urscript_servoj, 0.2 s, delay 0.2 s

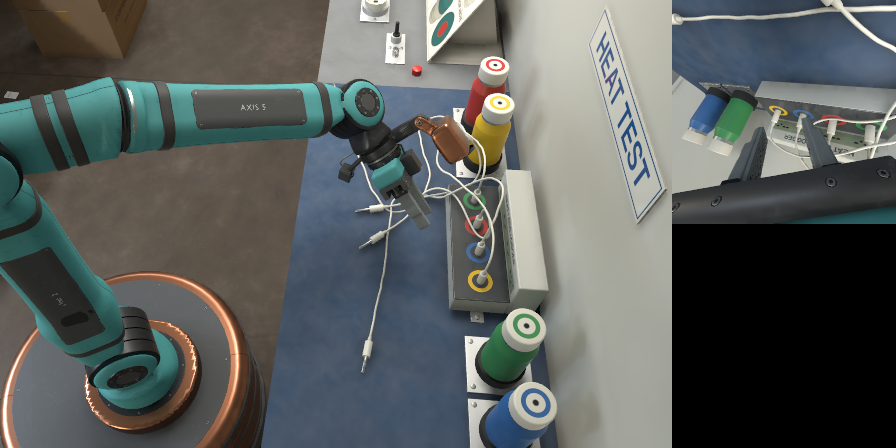R joints -35 -3 115 -54 60 55, 644 223 123, 63 -41 -66, 8 88 -47, 43. Camera 581 -337 906, -9 55 -83, 99 15 -1
servoj([-0.6161, -0.0505, 2.0028, -0.9353, 1.0430, 0.9559])
rq_move(156)

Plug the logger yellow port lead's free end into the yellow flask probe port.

servoj([-0.6177, 0.0462, 1.8395, -0.4709, 1.3461, 0.3801])
rq_move(138)
